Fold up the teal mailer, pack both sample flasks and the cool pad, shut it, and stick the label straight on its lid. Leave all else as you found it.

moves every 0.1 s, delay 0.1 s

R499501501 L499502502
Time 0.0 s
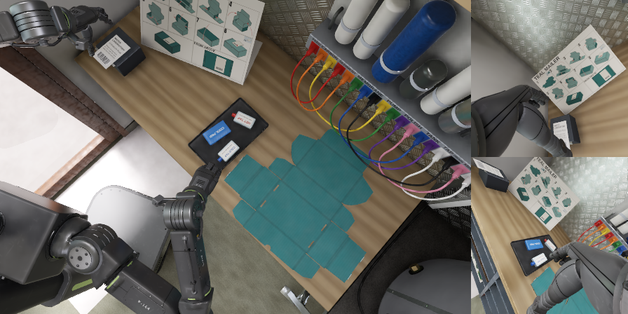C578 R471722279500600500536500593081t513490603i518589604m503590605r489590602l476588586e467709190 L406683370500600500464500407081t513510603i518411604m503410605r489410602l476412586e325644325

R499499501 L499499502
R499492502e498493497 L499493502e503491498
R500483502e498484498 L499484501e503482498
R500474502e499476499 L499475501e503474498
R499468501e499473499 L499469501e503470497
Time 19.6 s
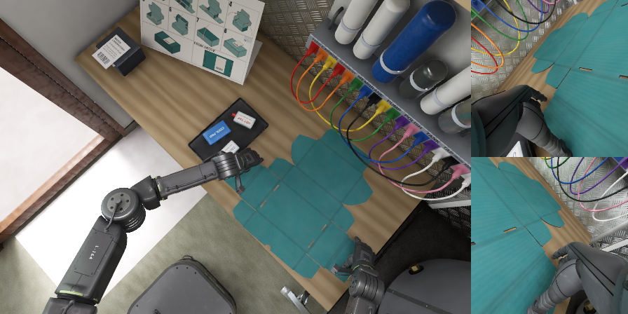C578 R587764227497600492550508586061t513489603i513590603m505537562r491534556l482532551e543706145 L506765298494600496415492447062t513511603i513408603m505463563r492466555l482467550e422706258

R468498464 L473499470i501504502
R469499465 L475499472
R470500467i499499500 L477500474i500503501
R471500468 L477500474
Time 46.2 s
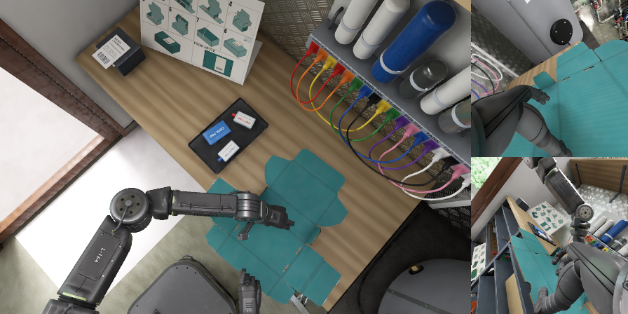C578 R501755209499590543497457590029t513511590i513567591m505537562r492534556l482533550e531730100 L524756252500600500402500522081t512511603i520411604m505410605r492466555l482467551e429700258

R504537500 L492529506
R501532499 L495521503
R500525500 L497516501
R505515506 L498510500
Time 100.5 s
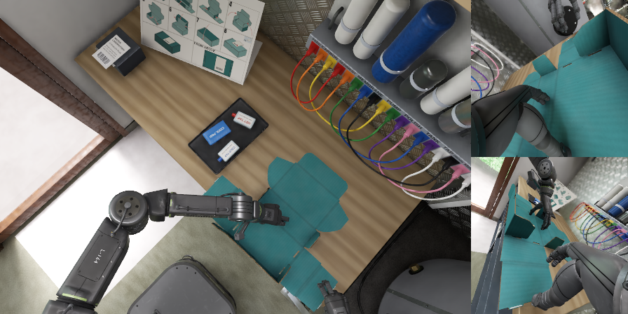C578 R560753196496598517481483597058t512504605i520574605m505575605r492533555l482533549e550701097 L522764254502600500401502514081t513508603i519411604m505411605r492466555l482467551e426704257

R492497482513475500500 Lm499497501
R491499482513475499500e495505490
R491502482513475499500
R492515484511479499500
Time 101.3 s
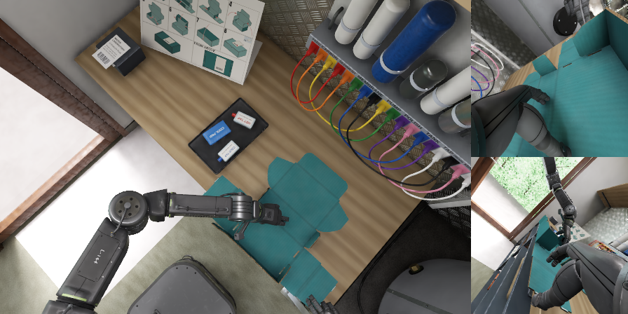C578 R556761187486593534444464575058t512504605i520574605m505575605r492533555l482533549e546707094 L522764254502600500401502515081t513508603i519411604m505411605r492466555l482467551e426704257

Lt501498500
hold
Lt501499500
hold
hold
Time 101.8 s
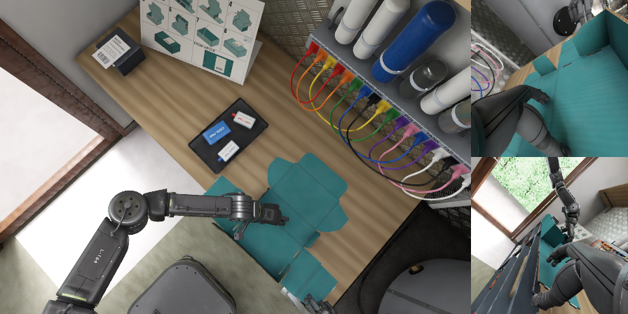C578 R556765187486593534444464575058t512504605i520574605m505575605r492533555l482533549e545710095 L522764254503600500401502515081t513508603i519411604m505410605r492466555l482467551e426704257

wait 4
R496500505
R491499510
R486498514
R485495514
R488484511 Lm499497500
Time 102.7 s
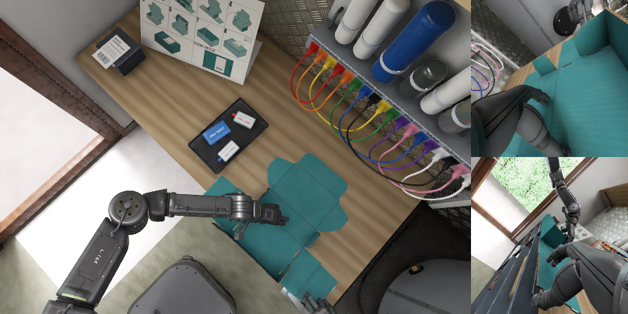C578 R554765189486593534444465575058t512504605i520574605m505575605r492533555l482533549e545710096 L522764254503600500401502515081t513508603i519411604m505410605r492466555l482467551e426704257

R492471508
R492458509500499499500t501505500e509481498
R490451513499498499500e510479501 Lm499496501
R486447520498497498500t502508500e511479508
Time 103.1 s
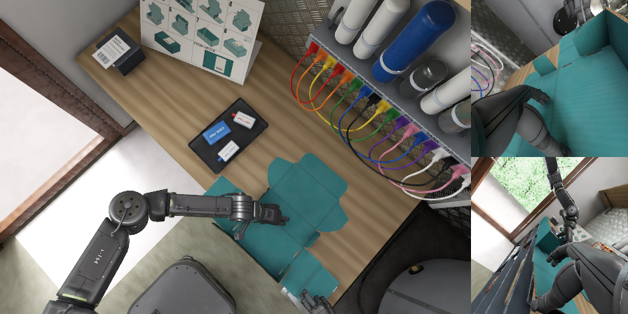C578 R551758192486593533444465575063t512499604i520574605m505575605r492533555l482533549e546708095 L522764254502600501401502515081t513508603i519411604m505411605r492466555l482467551e426704257

R481446527497497498500t501507501e511483516
R477449535497496498500t500506501e512485528
R473455542497495498500
R470462548498494499500
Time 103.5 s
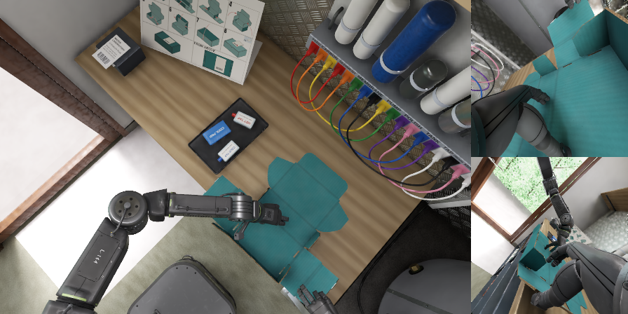C578 R546742199487594530441468574057t514505605i520574605m505575605r492533555l482533549e550702099 L522764254503600500401503515081t513508603i519411604m505410605r492466555l482467551e426704257

R467471551499494499500
R464481552500494499500t499502500
R463491551500494499500t499501500
R464503548500493500500e495504551
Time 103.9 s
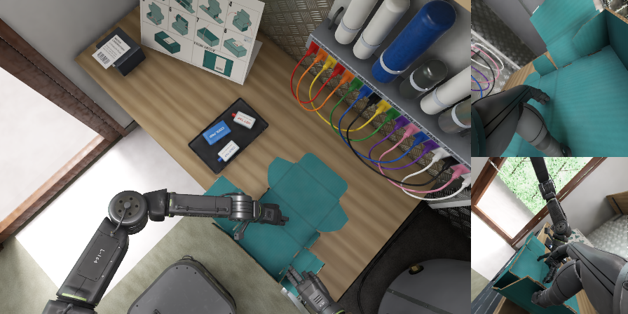C578 R537732213487595528436470571056t514506605i520574605m505575605r492533555l482533549e552701114 L522764254503600500401503515081t513508603i519411604m505410605r492466555l482467551e426704257

R467513543500493500500t498500500e492506548
R474522533499493499500e490509539
R481529523499494498500
R490531513499496497500
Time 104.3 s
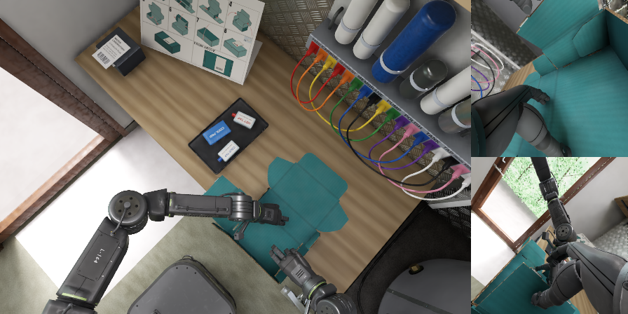C578 R526735228485596526430472565058t513504605i520574605m505575605r492533555l482533549e549703131 L522764254503600500401503515081t513508603i519411604m505410605r492466555l482467551e426704257

R496530506499498498500
R500522502
R501513500499500499500t498499499
Lm498497499
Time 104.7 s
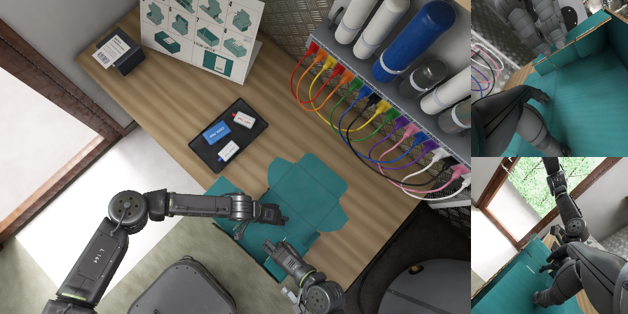C578 R524742230486596524427474564055t513507605i520574605m505575605r492533555l482533549e548706133 L522764254503600500401503515081t513507603i519411604m505410605r492466555l482467551e426704257

Rt498497499
Rt499496500
Rt499496500
Lm499498501
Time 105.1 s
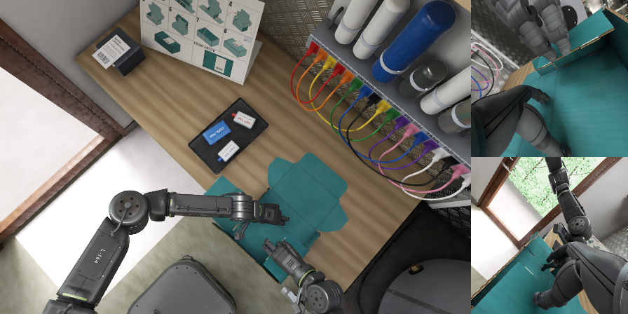C578 R524744230487596523427475564056t512506604i520574605m505575605r492533555l482533549e547706133 L522764254502600500401502515081t513508603i519411604m505409604r492466555l482467551e427704257

Rt500497500
hold
Lm499499501
hold
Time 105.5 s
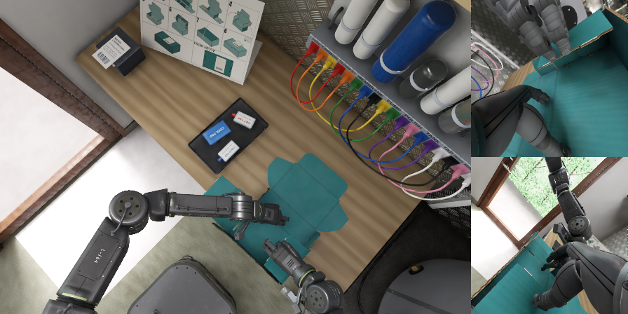C578 R524744230487596523427475564058t512504604i520574605m505575605r492533555l482533549e547706133 L522764254502600500401502515081t513508603i519411604m505409604r492466555l482467551e427704257

Rt500496500i500503500m500503500 Lm499499501
R501498500t500490500i500508500m500507500 Lm499499501
R501491500t500489499 Lm499499502
R503473498m500504500
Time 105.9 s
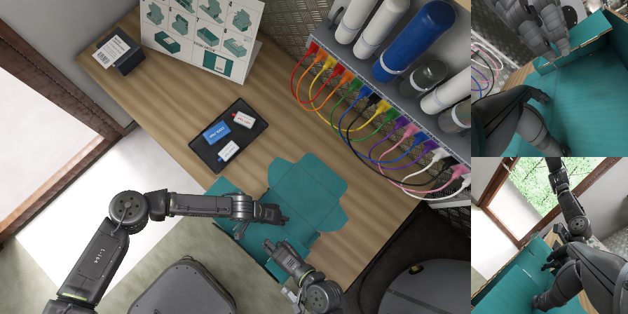C578 R524744230487596523427475564066t512500604i520578605m505578605r492533555l482533549e548706133 L522764254502600500401502515081t513508603i519411604m505409605r492466555l482467551e427704257

R505457496500500500500t500496499 Lt501499500m499500502
R509450493498500498500e511473496
R510456492496502496500t500501501e511470498 L499506500
R505475499493508495500t501503501e507476504 L500498500
